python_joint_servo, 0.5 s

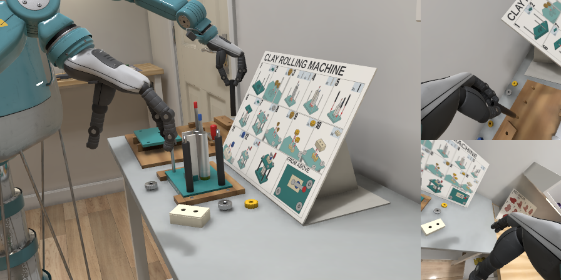R joints 26 37 -24 130 26 -97 40, 439 -228 211, 0 0 -100, 100 0 0, 96, tips 15 -12 123, 21 106 124, 4 106 125. L joints 98 79 -117 97 59 -37 47, 488 483 168, 0 0 -100, -98 -18 0, 7, tips 16 -34 124, 24 -56 126, 7 -56 125. Torso joints 383. Base. Camera 679 -814 393, -20 94 -29, 98 18 -8
right.servo_j([0.462, 0.654, -0.425, 2.268, 0.450, -1.700, 0.704])
right.gripper.move(0.096)
right.move_thumb(0.015, -0.012, 0.123)
right.move_index(0.021, 0.106, 0.124)
right.move_middle(0.004, 0.106, 0.125)
left.servo_j([1.710, 1.373, -2.048, 1.686, 1.032, -0.637, 0.822])
left.gripper.move(0.007)
left.move_thumb(0.016, -0.034, 0.124)
left.move_index(0.024, -0.056, 0.126)
left.move_middle(0.007, -0.056, 0.125)
torso.move(0.383)
base.move(0.000, 0.000, 0.000)

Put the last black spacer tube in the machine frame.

right.servo_j([0.469, 0.654, -0.423, 2.274, 0.456, -1.710, 0.705])
left.servo_j([1.840, 1.309, -2.064, 2.110, 0.779, -1.122, 1.453])
left.gripper.move(0.000)
left.move_thumb(0.017, -0.051, 0.118)
left.move_index(0.022, -0.047, 0.122)
left.move_middle(0.005, -0.047, 0.121)
torso.move(0.380)
